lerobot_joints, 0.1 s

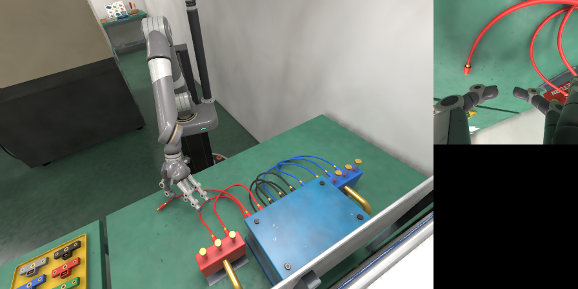R joints -3 12 -6 126 -24 20 -45, 588 -60 106, 42 -14 -90, 56 82 13, 27, tips 0 -26 158, 30 125 157, 0 24 161, -30 125 157. Torso joints 682. Base. Camera 1047 119 811, -72 3 -70, 16 98 -12
{"j1.pos": -2.5, "j2.pos": 11.9, "j3.pos": -6.0, "j4.pos": 125.9, "j5.pos": -24.0, "j6.pos": 20.3, "j7.pos": -45.2, "grip.pos": 17, "thumb_x.pos": 0.0, "thumb_y.pos": -26.1, "thumb_z.pos": 158.1, "index_x.pos": 30.3, "index_y.pos": 124.6, "index_z.pos": 156.9, "middle_x.pos": 0.0, "middle_y.pos": 23.7, "middle_z.pos": 160.7, "ring_x.pos": -30.3, "ring_y.pos": 124.8, "ring_z.pos": 156.8, "t1.pos": 681.9, "forward.pos": 0.0, "left.pos": 0.0, "turn_left.pos": 0.0}

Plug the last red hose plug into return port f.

{"j1.pos": -13.1, "j2.pos": 15.5, "j3.pos": -18.6, "j4.pos": 126.6, "j5.pos": -37.9, "j6.pos": 22.5, "j7.pos": -23.8, "grip.pos": 17, "thumb_x.pos": 0.0, "thumb_y.pos": -26.1, "thumb_z.pos": 158.2, "index_x.pos": 30.3, "index_y.pos": 125.7, "index_z.pos": 156.6, "middle_x.pos": 0.0, "middle_y.pos": 23.8, "middle_z.pos": 160.6, "ring_x.pos": -30.3, "ring_y.pos": 124.2, "ring_z.pos": 156.5, "t1.pos": 681.9, "forward.pos": 0.0, "left.pos": 0.0, "turn_left.pos": 0.0}
